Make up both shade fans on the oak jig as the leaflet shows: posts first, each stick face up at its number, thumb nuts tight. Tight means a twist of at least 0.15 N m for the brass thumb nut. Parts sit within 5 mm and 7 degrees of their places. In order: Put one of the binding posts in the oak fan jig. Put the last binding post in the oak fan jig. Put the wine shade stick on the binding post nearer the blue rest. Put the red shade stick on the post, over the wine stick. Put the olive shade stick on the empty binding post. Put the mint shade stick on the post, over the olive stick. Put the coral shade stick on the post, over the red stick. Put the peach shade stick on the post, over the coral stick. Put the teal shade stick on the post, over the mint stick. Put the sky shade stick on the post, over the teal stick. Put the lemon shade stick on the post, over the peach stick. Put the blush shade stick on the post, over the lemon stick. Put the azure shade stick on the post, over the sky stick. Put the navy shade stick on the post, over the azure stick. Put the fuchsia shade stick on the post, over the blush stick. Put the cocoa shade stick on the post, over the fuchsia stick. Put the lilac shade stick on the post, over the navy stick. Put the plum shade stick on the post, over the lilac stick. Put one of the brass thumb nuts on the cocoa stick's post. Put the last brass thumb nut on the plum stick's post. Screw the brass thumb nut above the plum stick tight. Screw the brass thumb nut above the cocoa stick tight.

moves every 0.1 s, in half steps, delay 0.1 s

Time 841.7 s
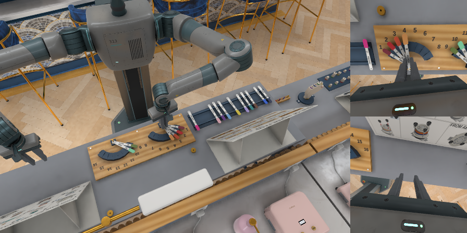C558 R354743343500600500408500460038e296672406 L488757394500600500415500448010e563661421

hold
hold
L501500504
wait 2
L501504501
L501510501
L501516501
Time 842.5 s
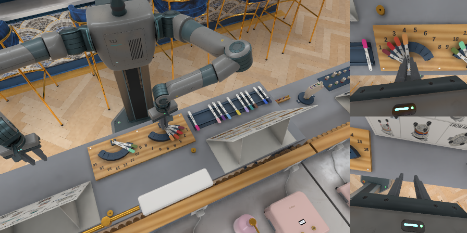C558 R354743343500600500408500460038e296672406 L488757394500600500415500448010e563662421

L501518504
L501516504
L500512503499500501510
L500508503499500501507
hold
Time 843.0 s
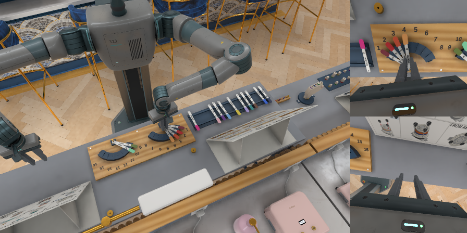C558 R354743343500600500408500460038e296672406 L488761394500600500415500448015e563664420

hold
L503496503
L504480504e499484504
L511462506
L534450517
